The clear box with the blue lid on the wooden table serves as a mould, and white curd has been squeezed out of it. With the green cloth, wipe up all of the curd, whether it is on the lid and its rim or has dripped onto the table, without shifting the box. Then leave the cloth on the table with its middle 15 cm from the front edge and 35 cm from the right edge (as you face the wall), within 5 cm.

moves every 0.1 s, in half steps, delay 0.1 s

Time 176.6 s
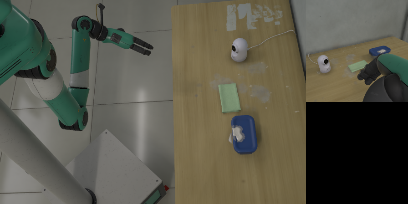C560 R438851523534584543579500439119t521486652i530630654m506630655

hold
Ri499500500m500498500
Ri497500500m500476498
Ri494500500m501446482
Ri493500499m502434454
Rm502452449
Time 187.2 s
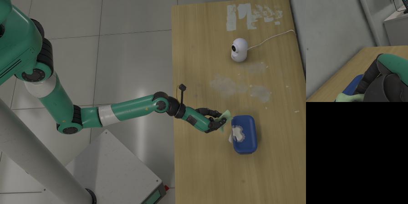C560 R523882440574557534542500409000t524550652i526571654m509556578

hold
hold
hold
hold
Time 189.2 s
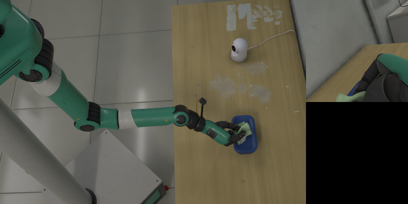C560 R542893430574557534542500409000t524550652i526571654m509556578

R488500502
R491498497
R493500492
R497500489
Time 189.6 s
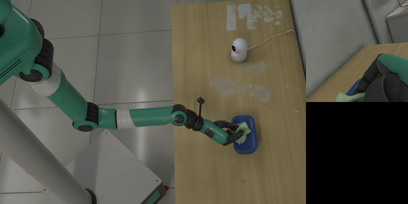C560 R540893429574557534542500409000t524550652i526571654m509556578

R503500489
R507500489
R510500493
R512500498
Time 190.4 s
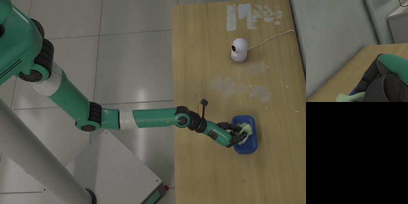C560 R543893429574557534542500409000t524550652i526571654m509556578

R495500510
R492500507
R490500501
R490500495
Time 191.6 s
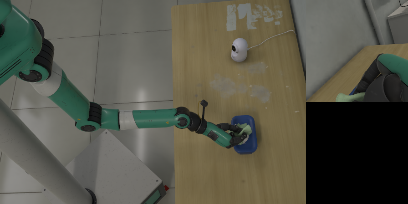C560 R544893427574557535542500409000t524550652i526571654m509556578

R505500511
R500498513
R495500510
R491500505
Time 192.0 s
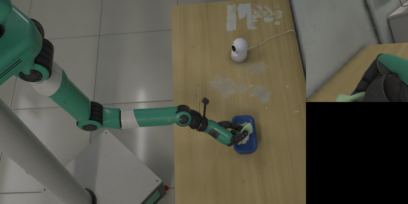C560 R544893430574557534542500409000t524550652i526571654m509556578

R491500497
R495496491
R500482492
R503464495
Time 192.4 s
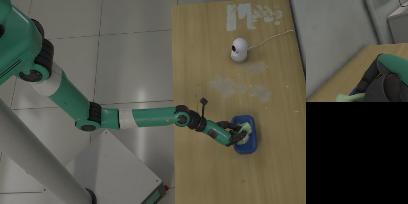C560 R543890428574557534542500409000t524550652i526571654m509556578

R504448493500506500500
R504446486500516500500
R504464478500526500500
R505486469500536500500
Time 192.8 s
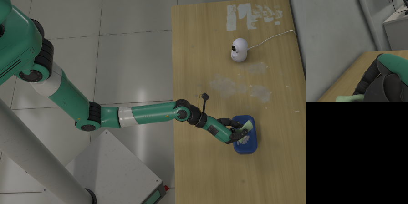C560 R544881424579557523528500404000t524550652i526572654m509556578

R508498464500544500500t501522491
R507500462500546500500
R505500467498540501500
R505500475498530501500
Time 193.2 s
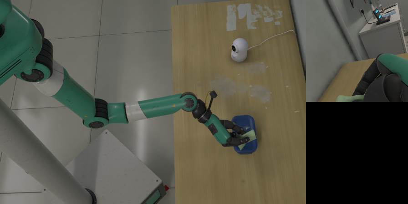C560 R545881416582557501501500400000t523550651i526572654m509556578

R504500486500518500500
hold
hold
hold
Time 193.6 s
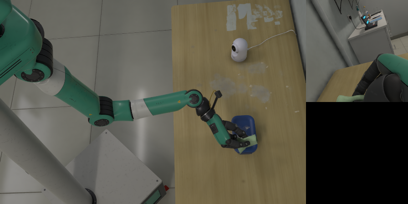C560 R545881414582557494493500400000t523550651i526572654m509556578

hold
hold
hold
hold
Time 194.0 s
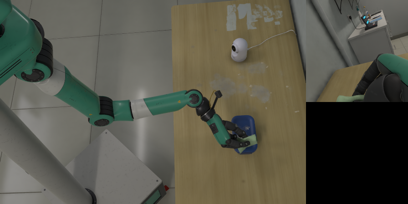C560 R545881414582557494493500400000t523550651i526572654m509556578

hold
hold
hold
hold
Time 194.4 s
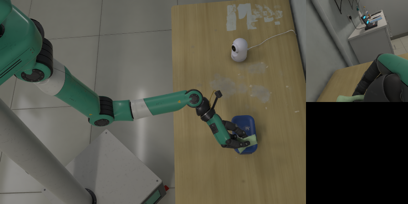C560 R545881414582557494493500400000t523550651i526572654m509556578

hold
hold
hold
hold
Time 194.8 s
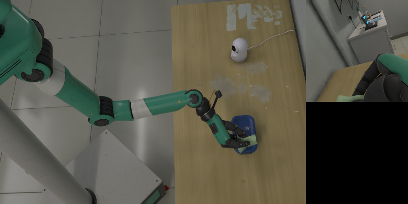C560 R545881414582557494493500400000t523550651i526572654m509556578

hold
hold
hold
hold
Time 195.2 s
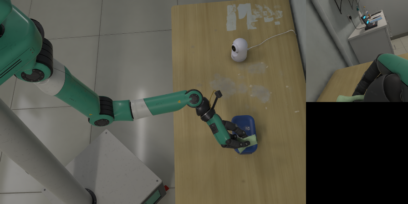C560 R545881414582557494493500400000t523550651i526572654m509556578

hold
hold
hold
hold
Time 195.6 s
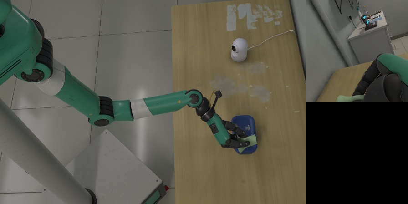C560 R545881414582557494493500400000t523550651i526572654m509556578

hold
hold
hold
hold
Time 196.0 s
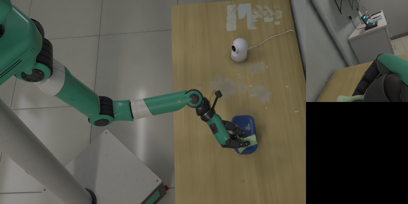C560 R545881414582557494493500400000t523550651i526572654m509556578

hold
hold
hold
hold
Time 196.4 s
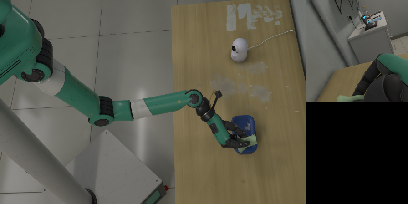C560 R545881414582557494493500400000t523550651i526572654m509556578

hold
hold
R499518498
R499538498
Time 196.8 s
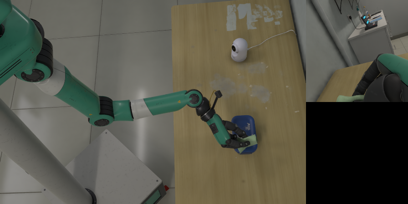C560 R545883414582557494493500400000t523550651i526572654m509556578

R498540501
R497532505
R498522509
R501514510
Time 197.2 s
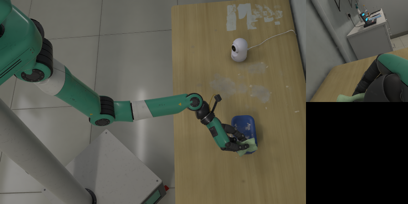C560 R545890415582557494493500400000t523550651i526572654m509556578

R501508510
R499508511
R499508511
R501508510
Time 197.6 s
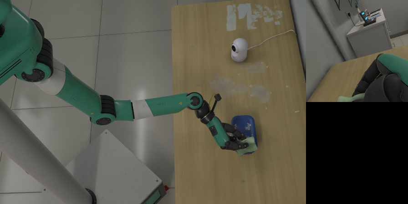C560 R545892417582557494493500400000t523550651i526572654m509556578

R500506508
R498504509
R499502511
R501502510
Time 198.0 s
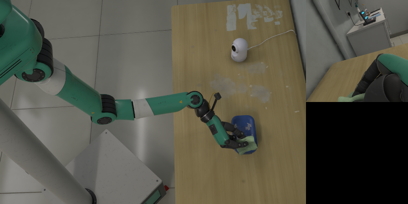C560 R545893419582557494493500400000t523550651i526572654m509556578

R500500508
R500500508
R500500508
R500500508
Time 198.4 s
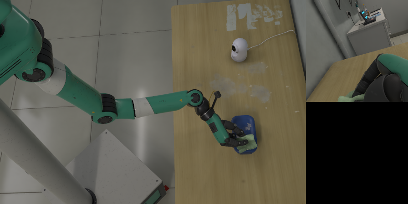C560 R545893421582557494493500400000t523550651i526572654m509556578

R498500507
R498500507
R500500508
R501498510
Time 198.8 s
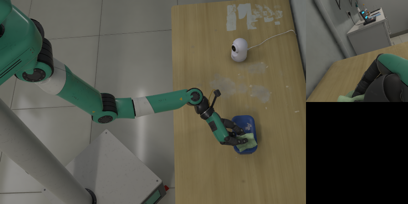C560 R545893423582557494493500400000t523550651i526572654m509556578

R500498508
R500500508
R500500508
R498500509
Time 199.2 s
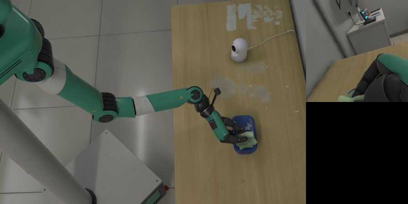C560 R545893425582557494493500400000t523550651i526572654m509556578

R498500509
R500500508
R500500508
R500500508
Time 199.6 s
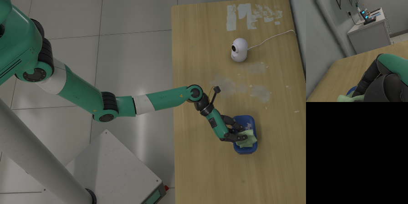C560 R545893426582557494493500400000t523550651i526572654m509556578

R500500508
R500500508
R498498509
R498498509
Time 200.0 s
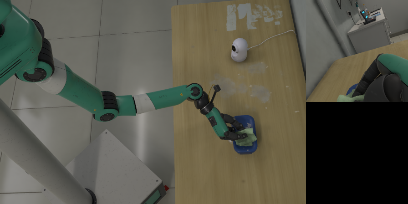C560 R545893428582557494493500400000t523550651i526572654m509556578

R500500508
R500500508
R500500508
R500500508
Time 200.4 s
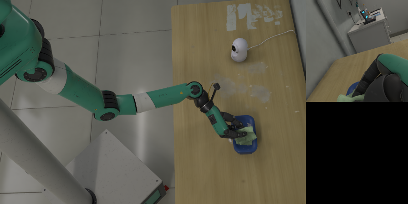C560 R545893430582557494493500400000t523550651i526572654m509556578

R500500508
R498500509
R498500509
R500500508
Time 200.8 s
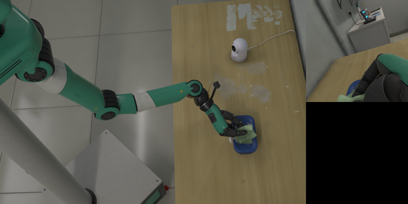C560 R545893432582557494493500400000t523550651i526572654m509556578

R500500508
R500500508
R500500508
R500500508
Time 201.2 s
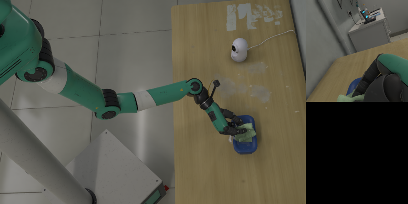C560 R545893434582557494493500400000t523550651i526572654m509556578

R498500509
R498498509
R500498508
R500500508
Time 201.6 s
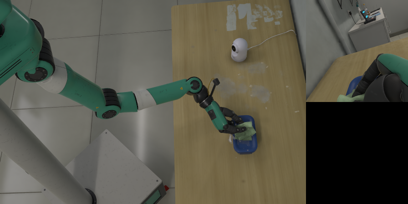C560 R545893436582557494493500400000t523550651i526572654m509556578

R500500508
R500498508
R500490506
R499478504
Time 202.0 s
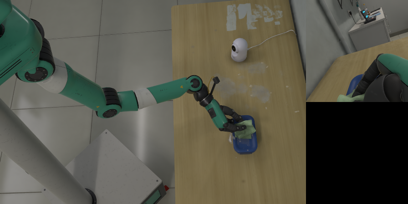C560 R545893437582557494493500400000t523550651i526572654m509556578

R500462500
R501452498
R505454515
R510466539
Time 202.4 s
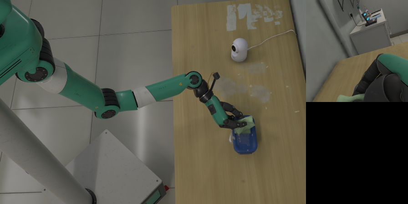C560 R545883439582557495493500400000t523550651i526572654m509556578

R514482552
R511496549
R505502530
hold
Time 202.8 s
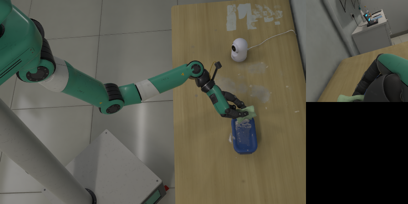C560 R548881448582557494493500400000t523550651i526572654m509556578

hold
R500500500
hold
hold
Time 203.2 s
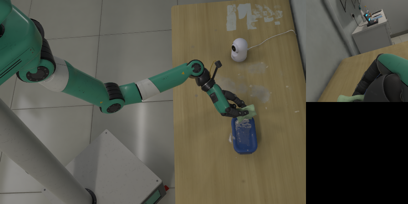C560 R548881448582557494493500400000t523550651i526572654m509556578

hold
hold
hold
hold
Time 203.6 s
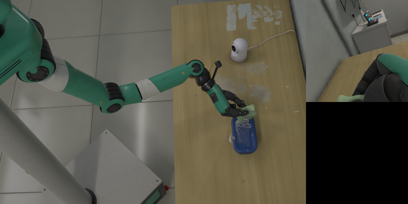C560 R548881448582557494493500400000t523550651i526572654m509556578

hold
hold
hold
hold
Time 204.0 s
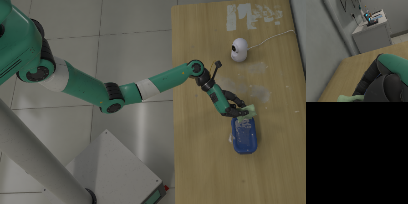C560 R548881448582557494493500400000t523550651i526572654m509556578

hold
hold
hold
hold
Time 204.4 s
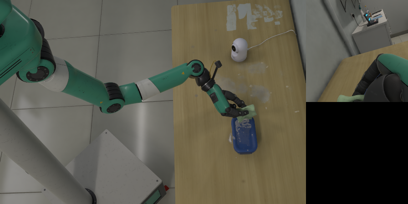C560 R548881448582557494493500400000t523550651i526572654m509556578

hold
hold
hold
hold
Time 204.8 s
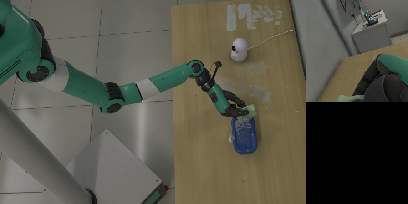C560 R548881448582557494493500400000t523550651i526572654m509556578

hold
hold
hold
hold
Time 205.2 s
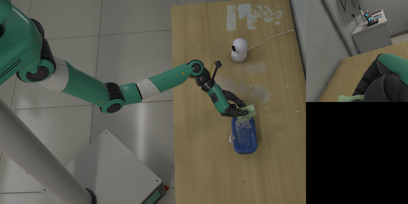C560 R548881448582557494493500400000t523550651i526572654m509556578

hold
hold
hold
hold
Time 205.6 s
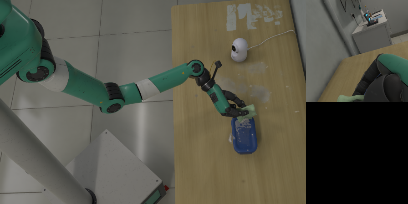C560 R548881448582557494493500400000t523550651i526572654m509556578

hold
hold
hold
hold
